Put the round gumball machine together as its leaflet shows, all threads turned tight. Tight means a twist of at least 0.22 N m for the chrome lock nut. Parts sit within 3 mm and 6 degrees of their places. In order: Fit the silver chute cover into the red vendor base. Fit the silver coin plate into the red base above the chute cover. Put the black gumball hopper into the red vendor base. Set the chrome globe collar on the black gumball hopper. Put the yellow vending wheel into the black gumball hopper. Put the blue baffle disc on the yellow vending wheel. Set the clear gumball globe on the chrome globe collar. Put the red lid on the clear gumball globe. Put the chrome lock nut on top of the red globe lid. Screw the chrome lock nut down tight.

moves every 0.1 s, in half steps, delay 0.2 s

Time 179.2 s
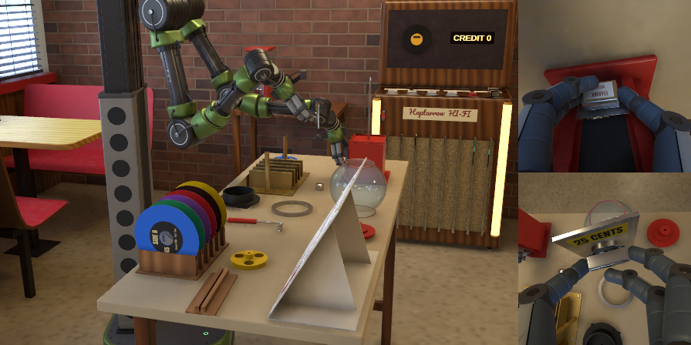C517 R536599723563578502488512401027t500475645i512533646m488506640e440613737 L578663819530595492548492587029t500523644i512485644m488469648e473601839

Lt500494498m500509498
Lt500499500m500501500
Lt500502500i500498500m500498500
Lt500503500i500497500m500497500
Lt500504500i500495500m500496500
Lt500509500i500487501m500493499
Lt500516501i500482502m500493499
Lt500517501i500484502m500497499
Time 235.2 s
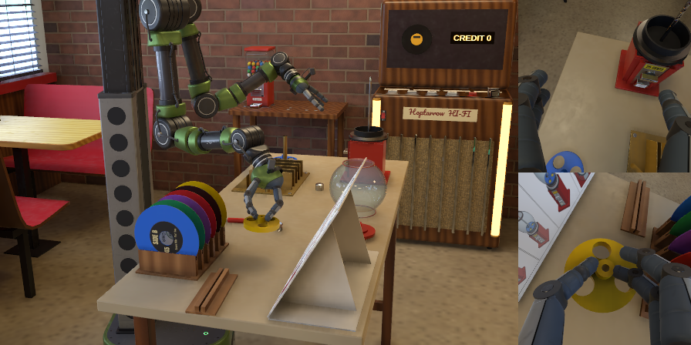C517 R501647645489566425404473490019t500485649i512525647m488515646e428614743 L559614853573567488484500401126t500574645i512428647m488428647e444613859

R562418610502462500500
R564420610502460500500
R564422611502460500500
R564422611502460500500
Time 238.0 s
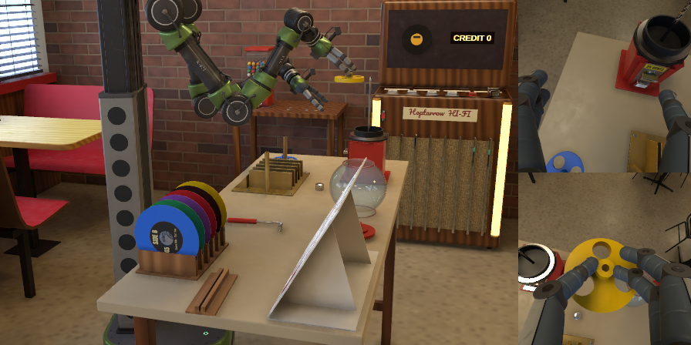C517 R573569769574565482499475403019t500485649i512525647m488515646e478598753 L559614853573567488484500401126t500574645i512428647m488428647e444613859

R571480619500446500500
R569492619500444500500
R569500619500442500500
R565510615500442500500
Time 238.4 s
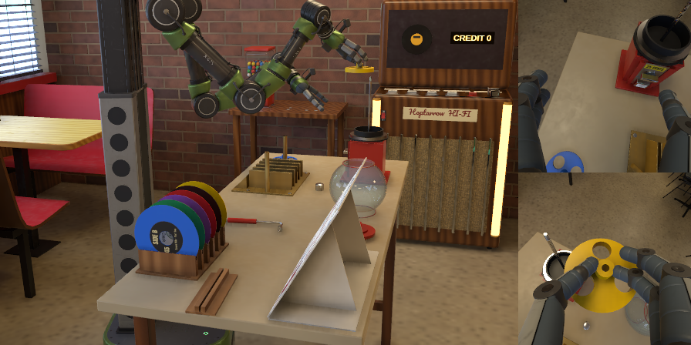C517 R585565788576565503525474407019t500485649i512525647m488515646e488589758 L559614853573567488484500401126t500574645i512428647m488428647e444613859

R560518608500446500500
R544532583500458500500
R528540556502470500500
R514534527
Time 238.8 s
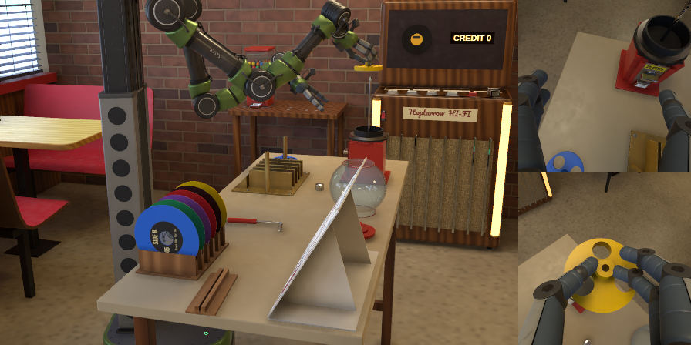C517 R595567807572565525552474419019t500485649i512525647m488515646e497580762 L559614853573567488484500401126t500574645i512428647m488428647e444613859

hold
R498508502500498500500
hold
hold
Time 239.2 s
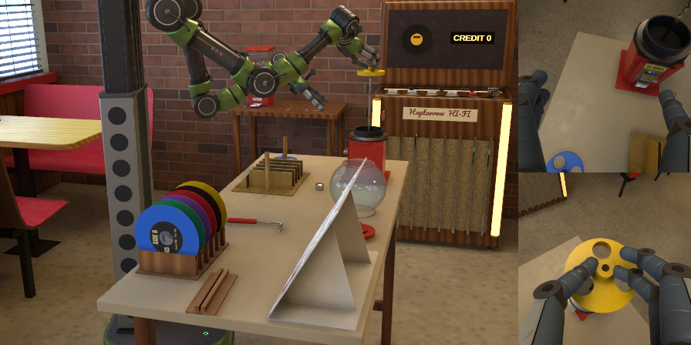C517 R598572812569565532559474424019t500485649i512525647m488515646e499577763 L559614853573567488484500401126t500574645i512428647m488428647e444613859

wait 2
R498498498
R498498496502498500500
R498498496502496500500
R498498494504494502500
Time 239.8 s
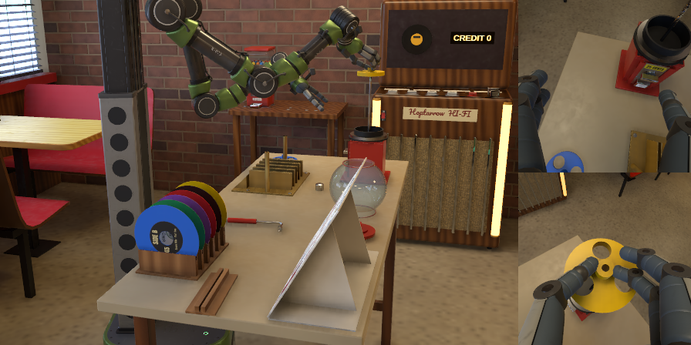C517 R597572812569565532559474424019t500485649i512525647m488515646e498577764 L559614853573567488484500401126t500574645i512428647m488428647e444613859

R498498494504492502500
R498500494
R498502496
R498504498
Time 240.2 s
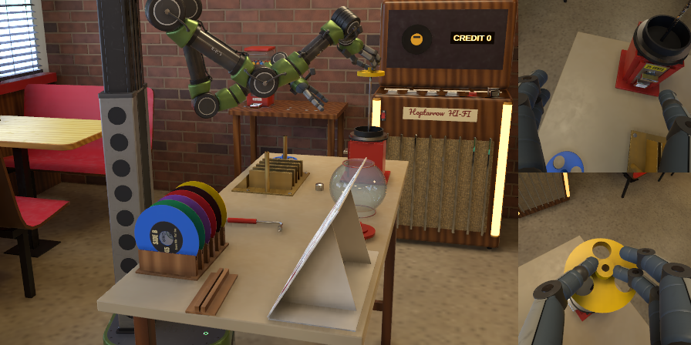C517 R598572812568565534562476425019t500485649i512525647m488515646e499577763 L559614853573567488484500401126t500574645i512428647m488428647e444613859

R496508498
R496510498
R496512498
R498510498
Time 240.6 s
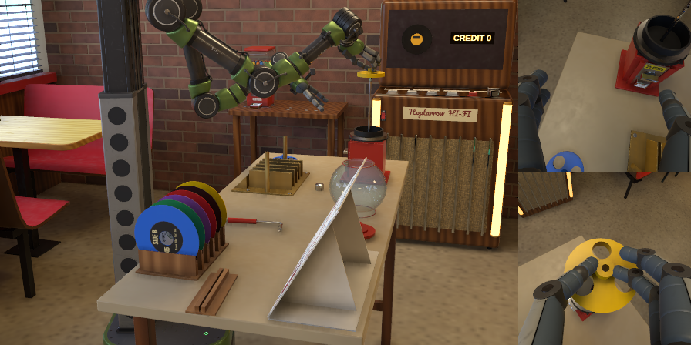C517 R598573812567565536563477426019t500485649i512525647m488515646e499577762 L559614853573567488484500401126t500574645i512428647m488428647e444613859

hold
hold
hold
hold
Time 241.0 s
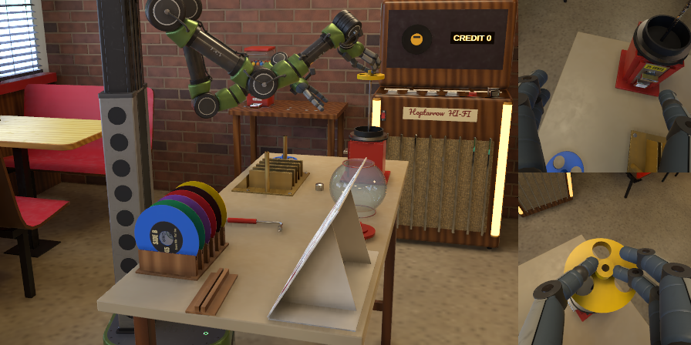C517 R598575812567565536563477426019t500485649i512525647m488515646e498578762 L559614853573567488484500401126t500574645i512428647m488428647e444613859

hold
hold
R496496496
hold
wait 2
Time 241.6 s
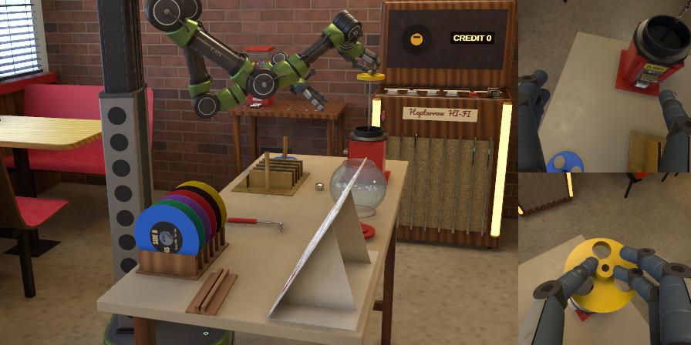C517 R598575812567565536563477426019t500484649i512525647m488515646e498578762 L559614853573567488484500401126t500574645i512428647m488428647e444613859

R496510498498498500500
R496526498496498502500
R498550498
R498568498
R498580498
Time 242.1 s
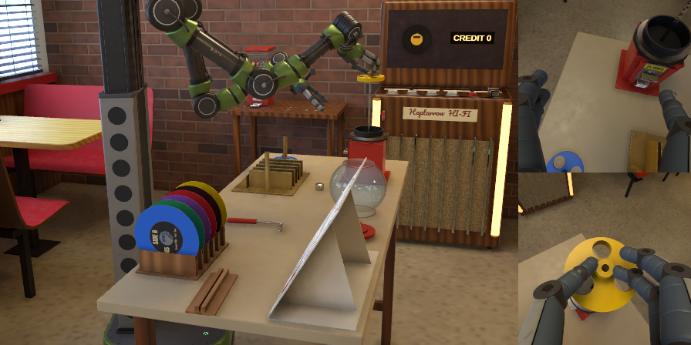C517 R597577812566566536564476427019t500484649i512525647m488515646e498578762 L559614853573567488484500401126t500574645i512428647m488428647e444613859

R498606494
R501634492t500503499
R503660490m500488497
R512506495500500502500
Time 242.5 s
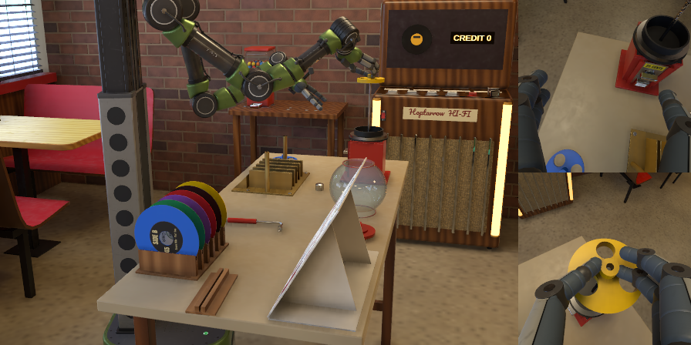C517 R597579813569562538563474427016t500490646i512525647m488520645e496580762 L557614853574566488485500401126t500574645i512428647m488428647e444612859

hold
R519500491
L510500495
Rm500488497
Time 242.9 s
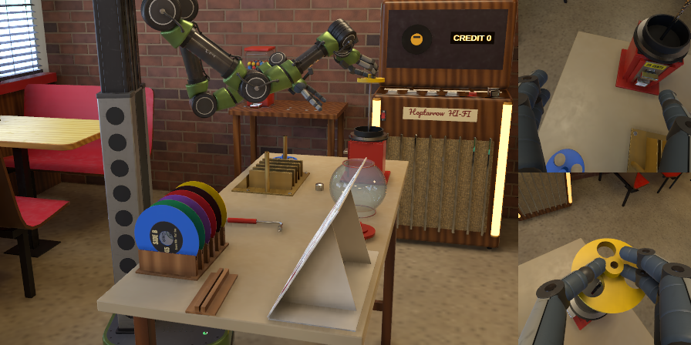C517 R597580813570560538562473427015t500492645i512525647m488522646e495582762 L558615854574567488484500401126t500574645i512428647m488428647e444613860

R504508498
R502506500m500491497
R502506500m500490497
R500504500
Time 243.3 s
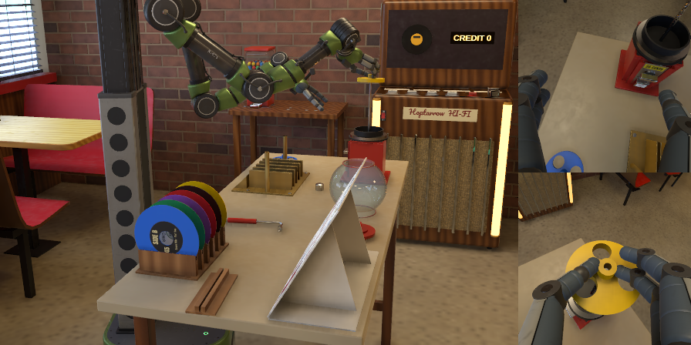C517 R597579813570561538563474426018t500487647i512525647m488518646e496581761 L558614853573567488484500401126t500574645i512428647m488428647e444613859

R498502500
R496500498
hold
hold
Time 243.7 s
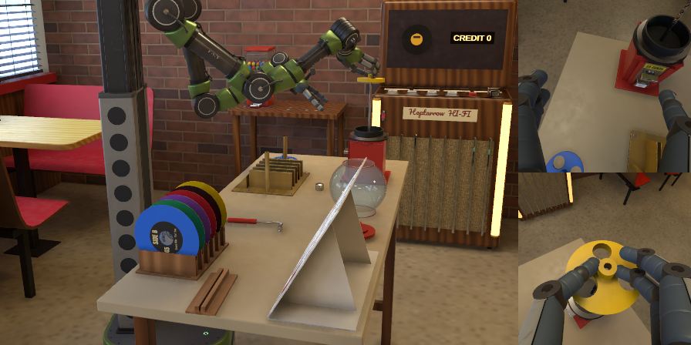C517 R597579813570561538563474426018t500487647i512525647m488518646e496581761 L559614853573567488484500401126t500574645i512428647m488428647e444613859

R496500498502502500500t500502500
R496500498504504498500t500501500
R496498498506504498500t500500501
R496498498508504497500t500499501
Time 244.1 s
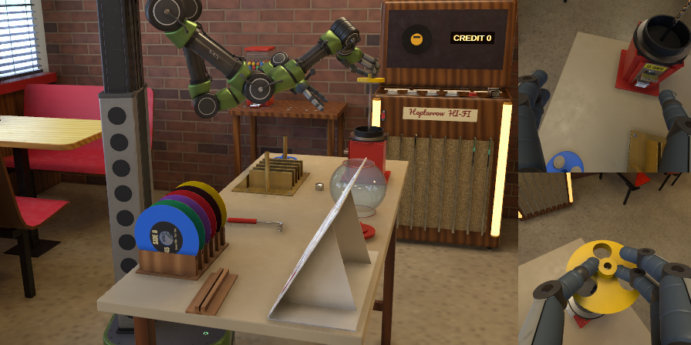C517 R597579813570561538562474426019t500486648i512525647m488518646e495582761 L559614853573567488484500401126t500574645i512428647m488428647e444613859

R496498498508504495500
R496498500508506495500m500491497
R496496500508504495500
R496496500508504495500
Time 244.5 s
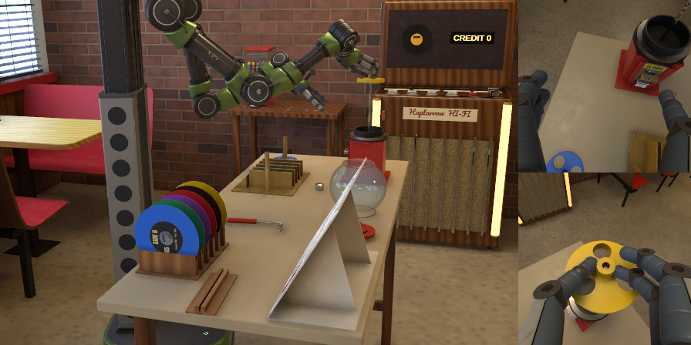C517 R597579812572558538560476424020t500483649i512525647m488516646e494583761 L559614853573567488484500401126t500574645i512428647m488428647e444613859

hold
Rt500501500m500492497
R496498500t500499500m500491497
R496498500t500499501
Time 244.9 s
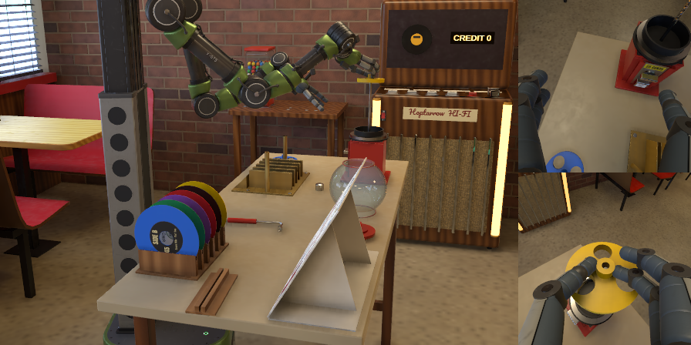C517 R597579812573556539558478422020t500483649i512525647m488515646e492585760 L559614853573567488484500401126t500574645i512428647m488428647e444613859

Rt500499501m500491497
Rm500491497
R496496502t500498501m500490497
R496492502
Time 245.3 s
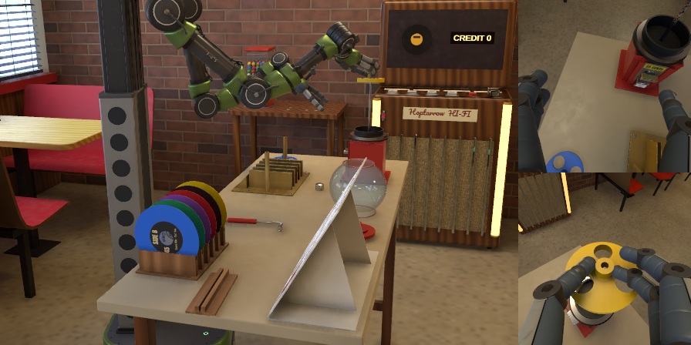C517 R597579812574555539558478422022t500481650i512525647m488514646e492585760 L559614853573567488484500401126t500574645i512428647m488428647e444613859

R496488502t500498501
R496488502m500490496
Rt500499500
hold
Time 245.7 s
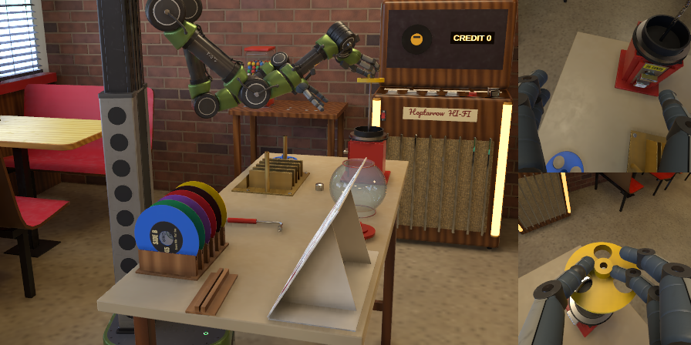C517 R597578812574556539558478421023t500479651i512525647m488512646e492585760 L559614853573567488484500401126t500574645i512428647m488428647e443613859

Rm500490497
hold
Rm500490496
R496496504500500500500m500490496
R496496504496498504500
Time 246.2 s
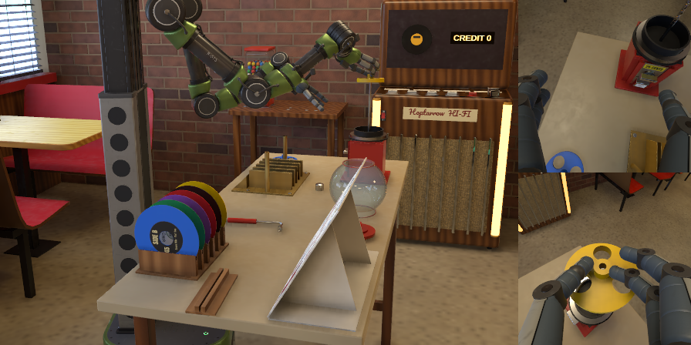C517 R597578812574556539558478421023t500478651i512525647m488511646e492585760 L559614853573567488484500401126t500574645i512428647m488428647e443613859

R496498504494498506500t500499500
R498498504493496509500m500490496
R498500502491496511500t500498501
R498500502491494511500m500490496
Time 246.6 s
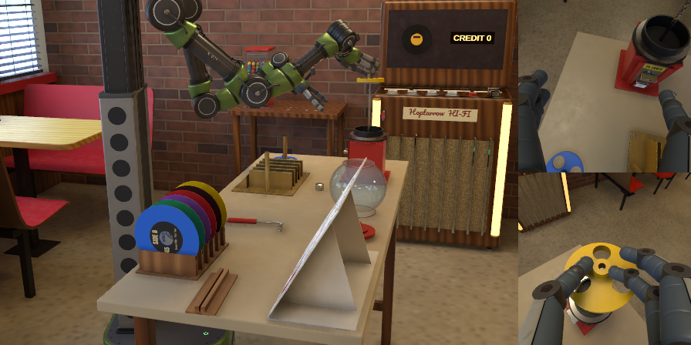C517 R597577812573557538558478422023t500478651i512525647m488510646e493584760 L559614853573567488484500401126t500574645i512428647m488428647e443613859

R498502502489494511500
R498502504489494511500m500490496
R498502504491496511500
Rt500499500
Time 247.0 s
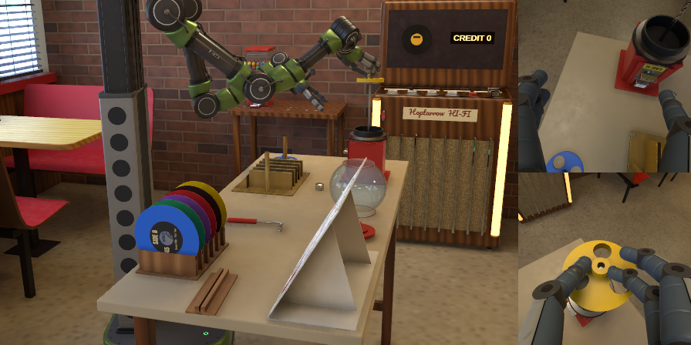C517 R598578811569562537561477424024t500476652i512525647m488508645e496581761 L559614853573567488484500401126t500574645i512428647m488428647e443613859

R496504502496498504500
Rt500498500m500490496
hold
Rt500497501
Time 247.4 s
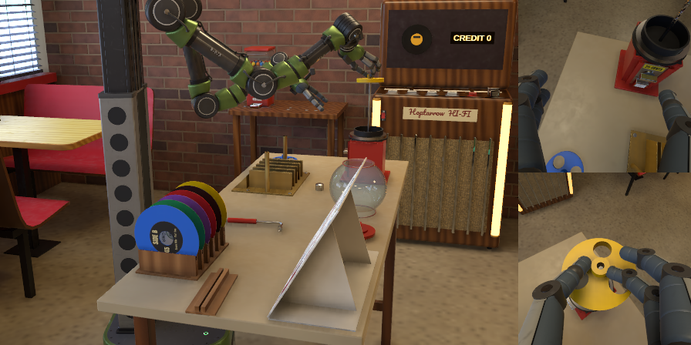C517 R598578812566567536564477426025t500475652i512525647m488508645e498578762 L559614853573567488484500401126t500574645i512428647m488428647e443613859

hold
Rt500517495
Rt500519495m500488494
Rt500518495
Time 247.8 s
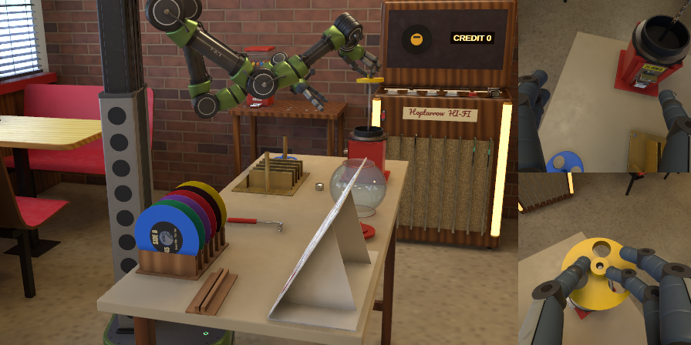C517 R598578811566567536564477427025t500474653i512525647m488507645e498578762 L559614853573567488484500401126t500574645i512428647m488428647e444613859

Rm500487494
Rm500487494
Rm500487494
hold
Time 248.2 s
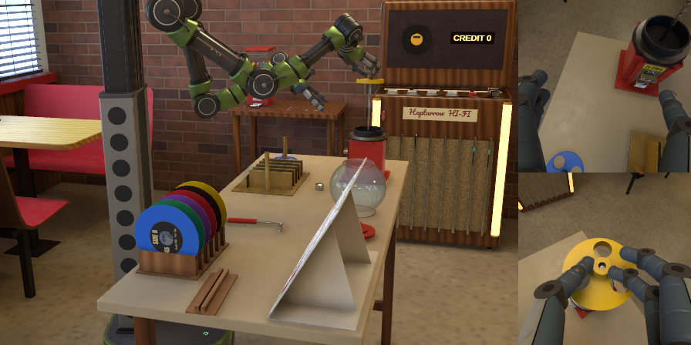C517 R597579812565567535564476427021t500480651i512525647m488509645e498578762 L559614853573567488484500401126t500574645i512428647m488428647e443613859

hold
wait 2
R498498498502496500500
R498498496504494498500
R498498496506490498500
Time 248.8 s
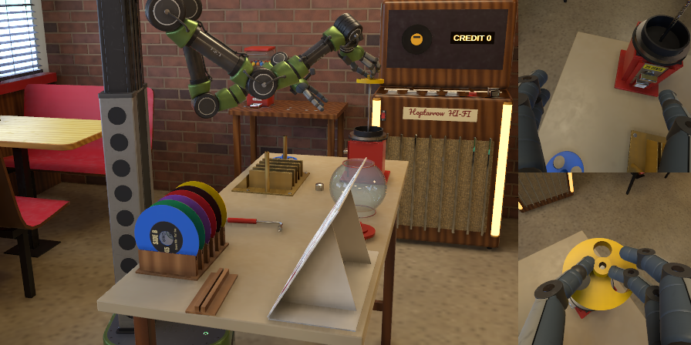C517 R597579812565567535564476427020t500480651i512525647m488510646e498578762 L559614853573567488484500401126t500574645i512428647m488428647e443613859

R498500494508488497500
R498500494508488497500
R498500494508488497500
R498500496508488497500
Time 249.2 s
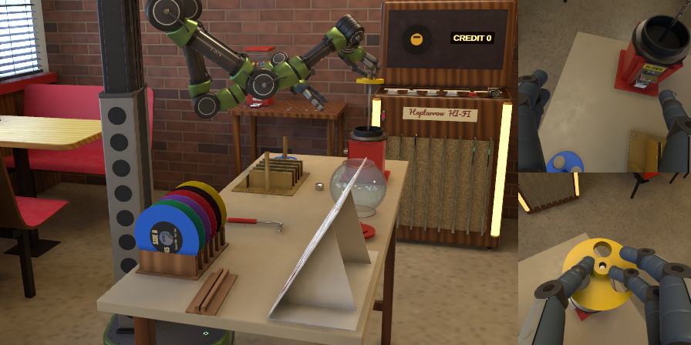C517 R597579812564565541568478430020t500480651i512525647m488510646e498578761 L559614853573567488484500401126t500574645i512428647m488428647e443613859

R498504496508488499500
R498510496
R498516496
R498520498
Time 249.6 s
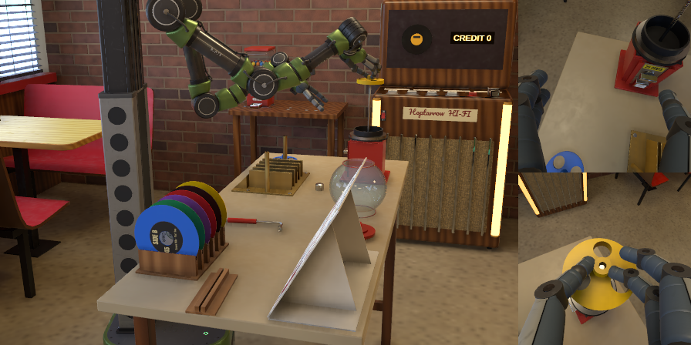C517 R598579812562563547572480433020t500480651i512525647m488510646e499578759 L559614853573567488484500401126t500574645i512428647m488428647e443613859

R498520498
R498516498
hold
hold
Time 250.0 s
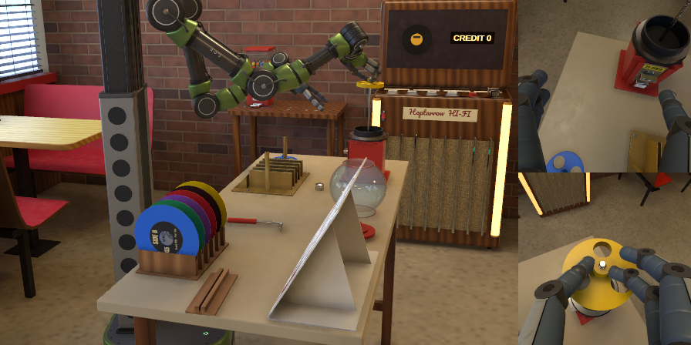C517 R598582811561563549573481434020t500480651i512525647m488510646e498579758 L559614853573567488484500401126t500574645i512428647m488428647e443613859

hold
hold
hold
R496510498500502496500
R496526498500502494500
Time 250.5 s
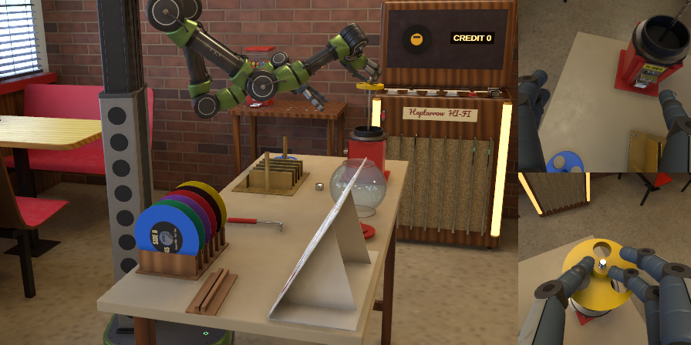C517 R598583811561563549573481434020t500480651i512525647m488510646e498579758 L559614853573567488484500401126t500574645i512428647m488428647e443613859

R496548498
R496564498
R496576498
R496584498
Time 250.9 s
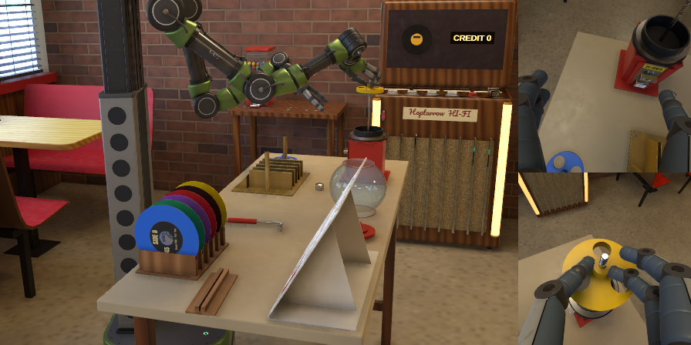C517 R597588811563561548572479433020t500480651i512525647m488510646e496581758 L559614853573567488484500401126t500574645i512428647m488428647e443613859

R498586498
R498588498
R498588498
R496590498
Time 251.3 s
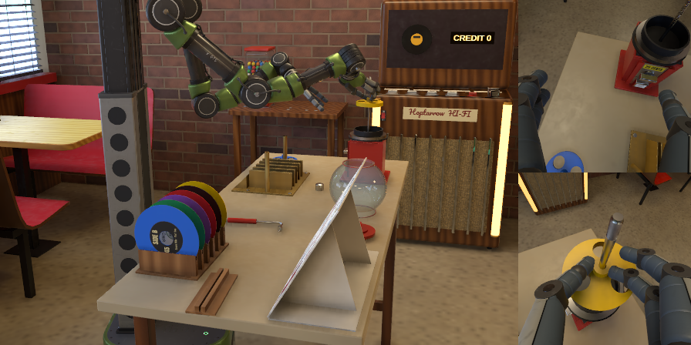C517 R597601811563561548572479433020t500480651i512525647m488510646e493585758 L559614853573567488484500401126t500574645i512428647m488428647e444613859

R496590498
R496588498
R498580498
R498572498
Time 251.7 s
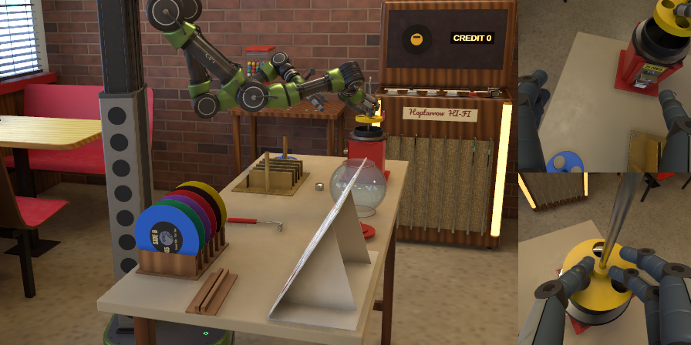C517 R597615811563561548572479433020t500480651i512525647m488510646e491587757 L559614853573567488484500401126t500574645i512428647m488428647e444613859

R496556498
R496540498
hold
R498510498
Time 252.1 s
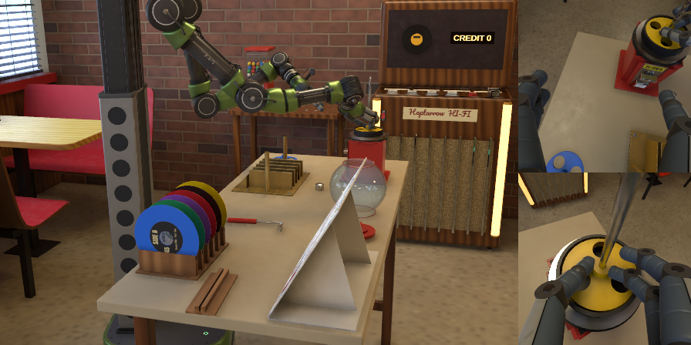C517 R597626811563561548572479433020t500481651i512525647m488510646e490588757 L559614853573567488484500401126t500574645i512428647m488428647e444613859

hold
hold
hold
hold
hold
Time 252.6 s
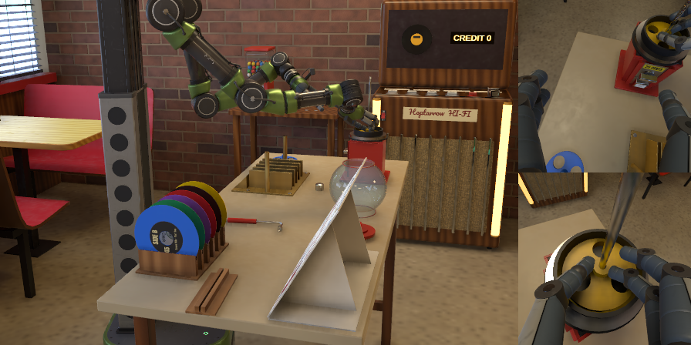C517 R597628811563561548572479433020t500481651i512525647m488510646e490588757 L559614853573567488484500401126t500574645i512428647m488428647e443613859

Rt500507498m500493497
Rt500501500m500499500
Rt500498500i500502500m500501500
Rt500497500i500503500m500502500
Rt500496499i500505500m500504500
Rt500492497i500508500m500509500
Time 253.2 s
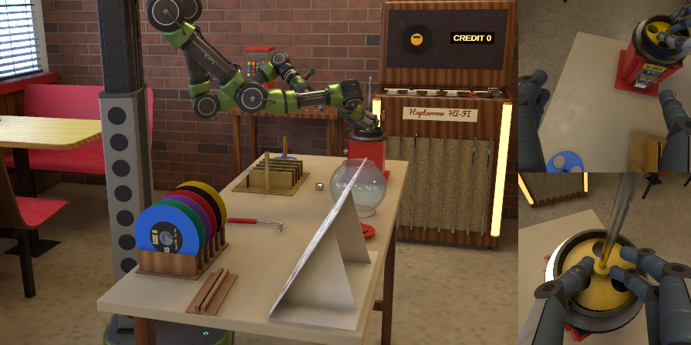C517 R597628811563561548572479433022t500480651i512526647m488511646e490588757 L559614853573567488484500401126t500574645i512428647m488428647e444613859

Rt500484494i500514499m500516500
Rt500487494i500509500m500512501
Rt500491494i500504500
Rt500497496i500497500
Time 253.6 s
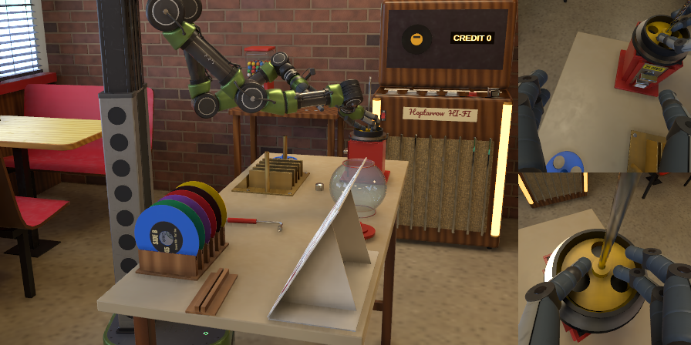C517 R597628811563561548571479433037t500473648i512534647m488519646e490588757 L559614853573567488484500401126t500574645i512428647m488428647e444613859

Rt500500498i500494500m500501500
Rt500501500i500493500
Rt500502501i500493500
R496498498t500502502i500493500
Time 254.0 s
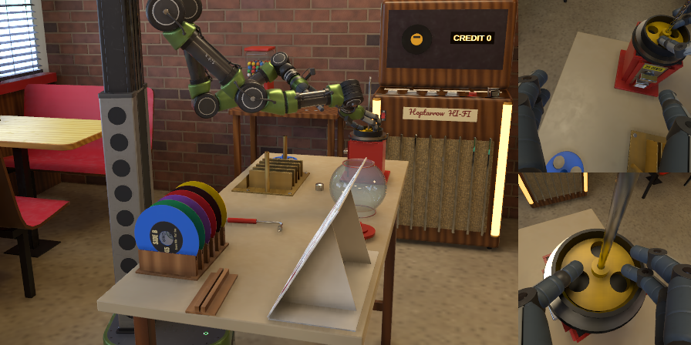C517 R598628811563561548572479433047t500467642i512536647m488527647e490588757 L559614853573567488484500401126t500574645i512428647m488428647e444613859

Rt500502502
Rt500502502
Rt500502502
Rt500502501
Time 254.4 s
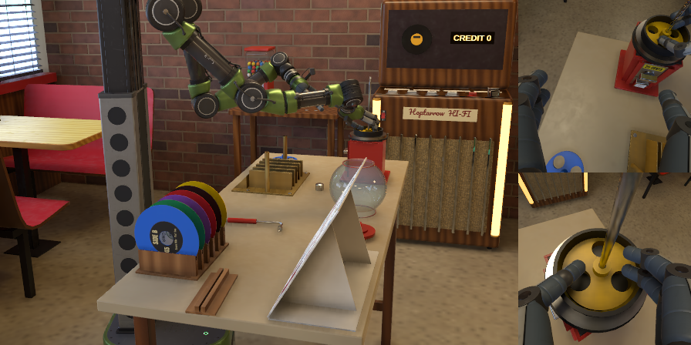C517 R597628811563561548572479433041t500470644i512528647m488527647e490588757 L559614853573567488484500401126t500574645i512428647m488428647e443613859

hold
R496496498
R492492495
R483484489
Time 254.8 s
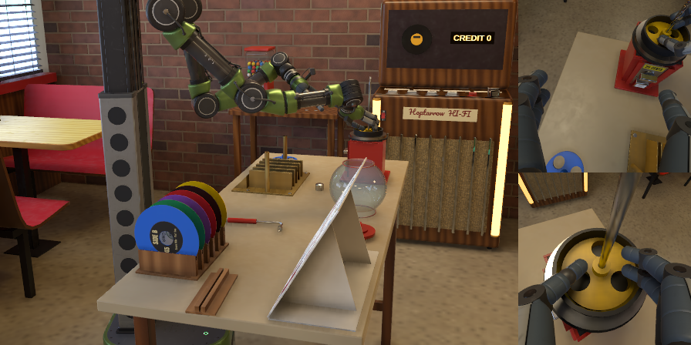C517 R597628811563561548572479433038t500472645i512527647m488527647e489588757 L559614853573567488484500401126t500574645i512428647m488428647e444613859

R472474480
R460462471
R453456465
R453456467
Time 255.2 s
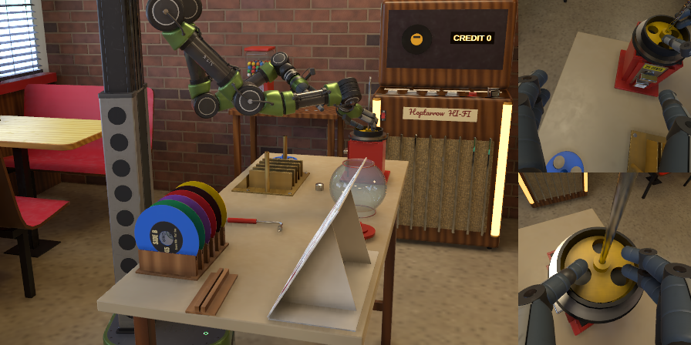C517 R595626809563561548572479433038t500472645i512527647m488527647e488590756 L559614853573567488484500401126t500574645i512428647m488428647e444613859

R462464473
hold
hold
hold
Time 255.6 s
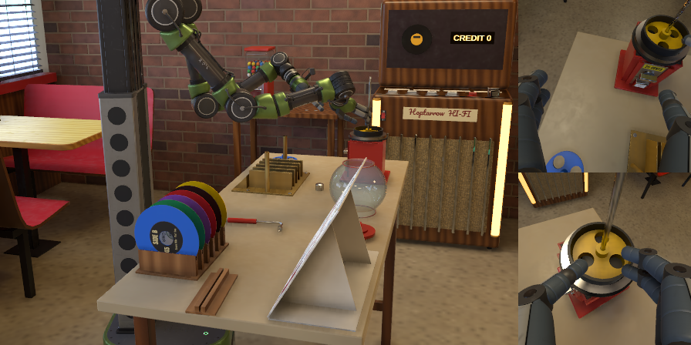C517 R589620805563561548571479433038t500472645i512527647m488527647e482595754 L559614853573567488484500401126t500574645i512428647m488428647e444613859

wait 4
R498498500
hold
hold
R477498508502504498500t500502500i500498500m500498500 L498494520500498500500
R453500516502508498500t500508498i500494498m500494498 L499490542500496500500
